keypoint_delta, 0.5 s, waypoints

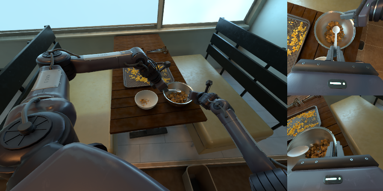R 319 570 535, 2 58 81, 98 13 -12, 9. L 129 496 501, 54 82 20, 35 1 -94, 9. Camera 1554, 0 74 67, 100 0 0

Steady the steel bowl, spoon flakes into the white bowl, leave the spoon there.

R500501500509501500491498502 L494500500507493512513493494
